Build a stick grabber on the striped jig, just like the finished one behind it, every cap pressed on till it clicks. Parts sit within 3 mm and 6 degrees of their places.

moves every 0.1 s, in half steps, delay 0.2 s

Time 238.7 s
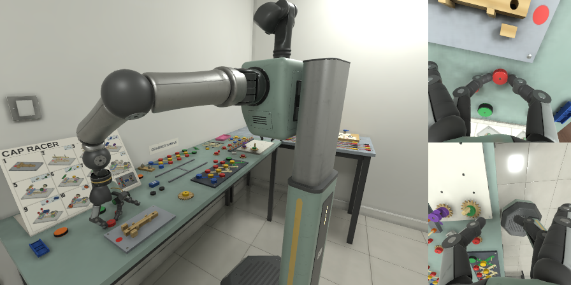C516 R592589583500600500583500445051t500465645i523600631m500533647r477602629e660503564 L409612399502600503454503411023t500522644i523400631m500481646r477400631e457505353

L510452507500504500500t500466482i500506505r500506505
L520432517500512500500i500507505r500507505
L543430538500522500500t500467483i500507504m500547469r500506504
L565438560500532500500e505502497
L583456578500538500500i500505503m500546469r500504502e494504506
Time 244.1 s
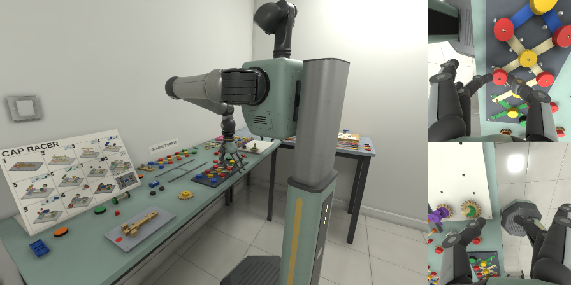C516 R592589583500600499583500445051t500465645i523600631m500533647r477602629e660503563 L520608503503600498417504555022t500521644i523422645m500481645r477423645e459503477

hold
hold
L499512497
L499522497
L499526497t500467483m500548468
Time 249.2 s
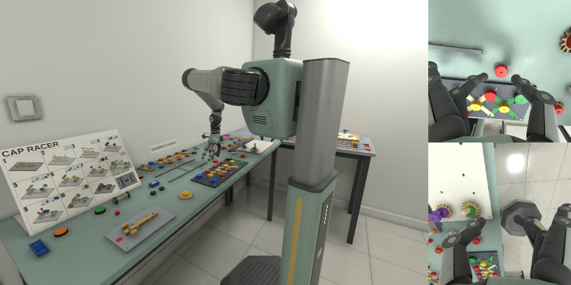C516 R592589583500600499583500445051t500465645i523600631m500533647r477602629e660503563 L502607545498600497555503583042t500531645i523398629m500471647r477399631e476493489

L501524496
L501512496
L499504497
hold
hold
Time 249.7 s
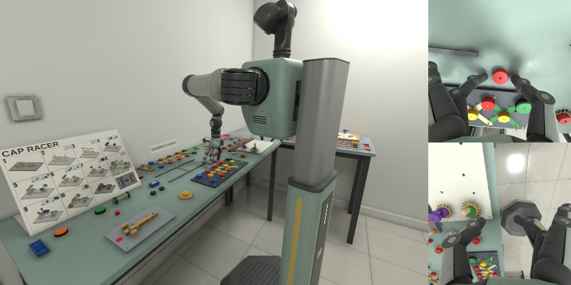C516 R592589583500600499583500445051t500465645i523600631m500533647r477602629e660503563 L502612545498600498555503583041t500530645i523398629m500471647r477399631e475499490

Lt500501500
Lt500499500m500502500r500498498
Lt500495500m500505500
L497500497t500492500m500508500
L497498497t500490500m500505500r500498498
Lt500496500m500505500
Lt500496500m500505500
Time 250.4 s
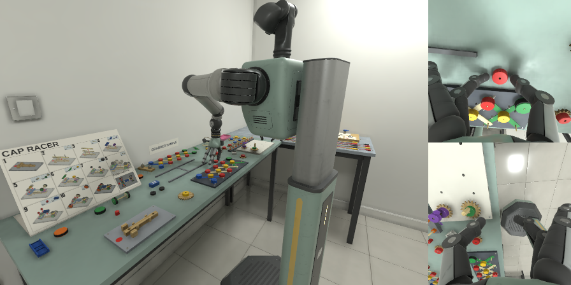C516 R592589583500600499583500445051t500465645i523600631m500533647r477602629e660503563 L502612545498600498555503583031t500526645i523398629m500476647r477400631e475499490

Lt500487496i500502502m500522492r500499499
Lt500473487i500506505m500541477r500502501
L501496496t500465480m500549465r500505504
L501486496t500468483i500506505m500544471r500506505
L501470496500496500500t500470485i500506505m500544473r500504503
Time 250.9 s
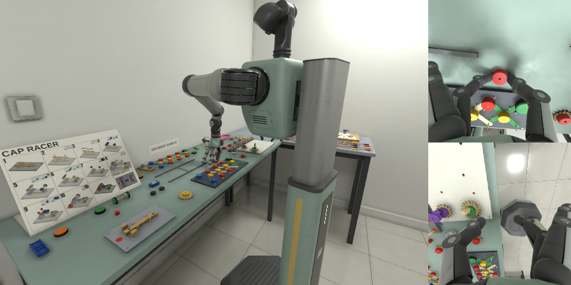C516 R592589583500600499583500445051t500465645i523600631m500533647r477602629e660503563 L502612545498600497555503583023t500521644i523401632m500481646r477403634e475499490

L507456490500482500500i500507505m500543473r500503502
L521448479500462500500t500471486i500507505r500503502
L546460460500432500500
L566476441500408500500i500505503m500543474r500503502
L576490431498400499500t500472486i500503502
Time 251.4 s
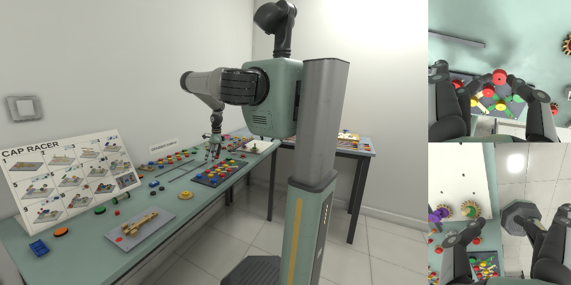C516 R592589583500600499583500445051t500465645i523600631m500533647r477602629e660503563 L505602542499600497536503593022t500520644i523410639m500480646r477410639e472495487

L578496430498398499500i500503501
L573498435498400499500i500502501m500542475e498534499
L563500444500404500500e505528504
L552504455500414500500i500504502e510508507
L535510467498436499500e515486511
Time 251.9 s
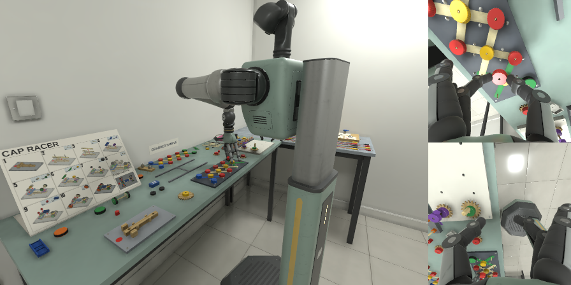C516 R592589583500600499583500445051t500465645i523600631m500533647r477602629e660502563 L525600525502600498447503585022t500520644i523415642m500480646r477412641e469504485

L519514481498460499500e514484510
L507514490500482500500i500503501e507500504
L500510494e502506501
L499502497i500503501e501502503
Le501502503
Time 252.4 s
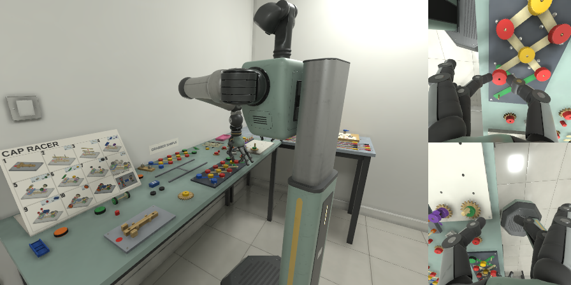C516 R592589583500600499583500445051t500465645i523600631m500533647r477602629e660503563 L532603519502600498417503556022t500520644i523420644m500480646r477412641e471503487

hold
hold
hold
hold
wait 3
L498500499
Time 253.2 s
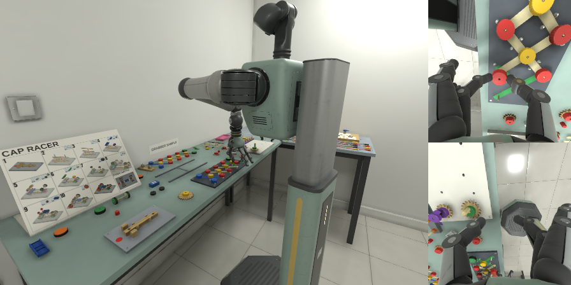C516 R592589583500600499583500445051t500465645i523600631m500533647r477602629e660503563 L532604519503600498417503556022t500520644i523422645m500480646r477413641e471503487

L496502501
L496504499
L499508497
L499512497
L499512497
L499512497
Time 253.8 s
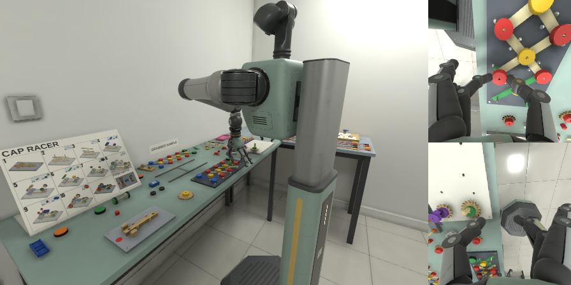C516 R592589583500600499583500445051t500465645i523600631m500533647r477602629e660503563 L531606520503600498417503556022t500520644i523422645m500480646r477413641e471504487

L501512496
L501510496
L501508498
hold
hold
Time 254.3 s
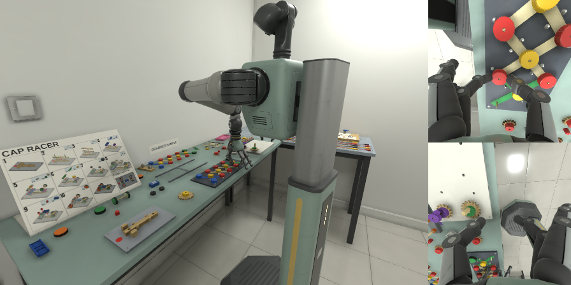C516 R592589583500600499583500445051t500465645i523600631m500533647r477602629e660503563 L531609520503600498417503556022t500520644i523422645m500480646r477413641e472506487

L499512496
L499522496m500543474
L499528496
L499532496t500471486m500544473
Lt500469484m500547469
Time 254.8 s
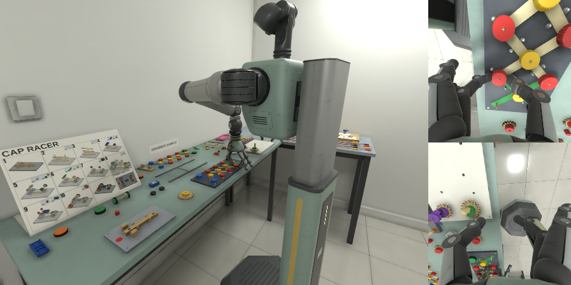C516 R592589583500600500583500445051t500465645i523600631m500533647r477602629e660503563 L531610520503600499417503556022t500520643i523422645m500480645r477413641e472507487

Lt500466482m500552464
L500526494t500466481m500553463
L500520494t500466481m500553462
L500514494
L500506494
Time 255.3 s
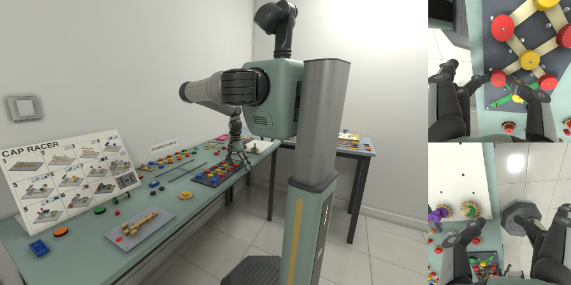C516 R592589583500600499583500445051t500465645i523600631m500533647r477602629e660503564 L531610520502600499417502556022t500519642i523422645m500479645r477413641e472507487

L500500494
L499494496
L499492496
L501492496
hold
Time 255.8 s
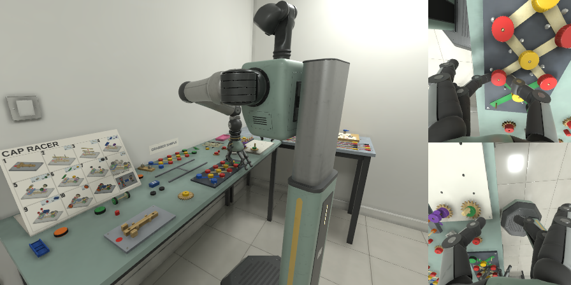C516 R592589583500600499583500445051t500465645i523600631m500533647r477602629e660503563 L531609519503600498417503556022t500519643i523422645m500480645r477413641e471506487

L501496498
hold
hold
L499502497t500472487m500543475
L499504497t500490497m500517495
L501504498t500501500m500500501
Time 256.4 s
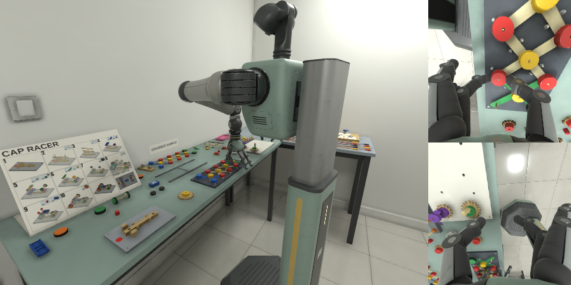C516 R592589583500600499583500445051t500465645i523600631m500533647r477602629e660503563 L531609519503600498417503556022t500519643i523422645m500480646r477413641e471506487

L501502496
Lm500500499
Lt500500499m500500499
Lt500502499m500498499
L501498498t500506501i500492496m500494500r500495497
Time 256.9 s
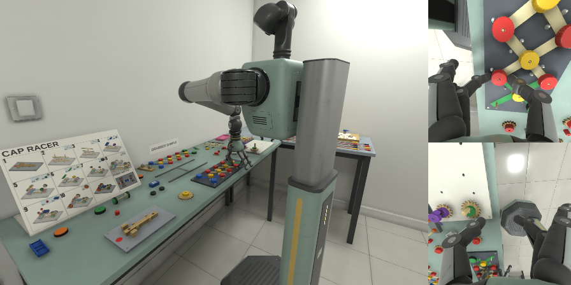C516 R592589583500600499583500445051t500465645i523600631m500533647r477602629e660503563 L531609519503600498417503556027t500522643i523422645m500477646r477413641e471507487

L499488497t500509501i500484491m500493500r500492494
L497472497t500507502i500484490m500496501r500492494
L488450490500502500500i500485490r500492494e485464493
L475434480500504500500i500490493r500492493e474444482
L448436459500508500500i500493495e457422464
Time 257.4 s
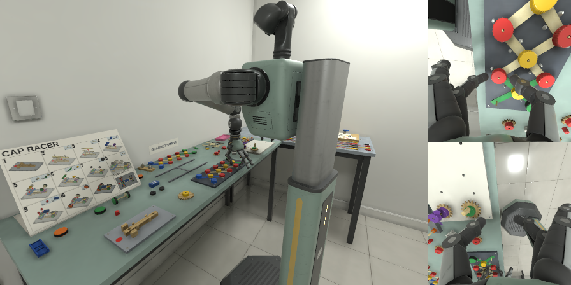C516 R592589583500600499583500445051t500465645i523600631m500533647r477602629e660503563 L531605519503600498417503556041t500529644i523407636m500471646r477405636e470503486

L422448440500512500500r500497497e433426438
L404466426500514500500e419456416
L393482419498514499500i500498498e414474400
L389492418498514499500e420482392
L388498415500512500500e430488382
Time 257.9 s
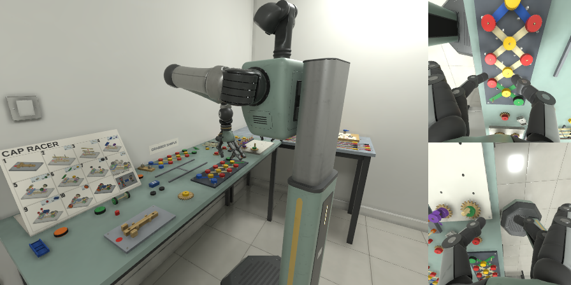C516 R592589583500600499583500445051t500465645i523600631m500533647r477602629e660503563 L511592505502600498423503564042t500531645i523399631m500471647r477402633e451487467

L390498416500512500500e437502372
L390498416500514500500
L389500418500514500500
L387500417499514502500
L390500416499514502500
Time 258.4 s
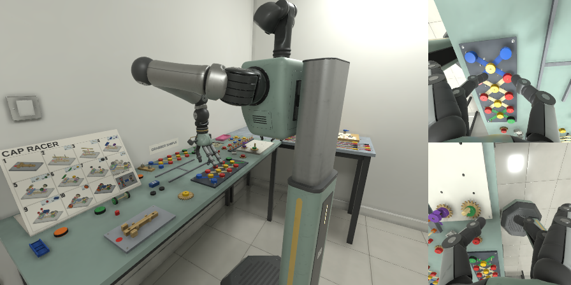C516 R592589583500600499583500445051t500465645i523600631m500533647r477602629e660502563 L477591481503600498433503574042t500531645i523399631m500471647r477401633e435487430

L392500416499514502500e500504370
L387500417499514502500e511506378
L389500420500514500500e517510390
L387500417500514500500
L389500418499514502500
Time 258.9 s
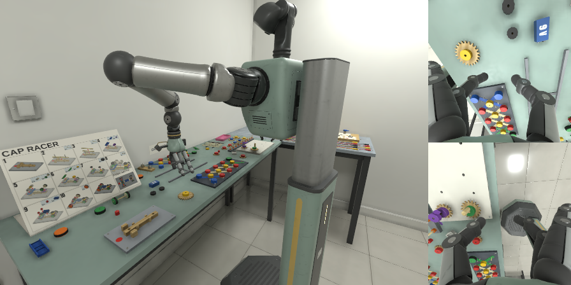C516 R592589583500600499583500445051t500465645i523600631m500533647r477602629e660503563 L450592461502600498442503581042t500531645i523399631m500471647r477401633e436489394

L390500416499514502500
L391498420499514502500
L389500418499514502500
L391500420499514502500e511504478
L396504424499514502500e504500493
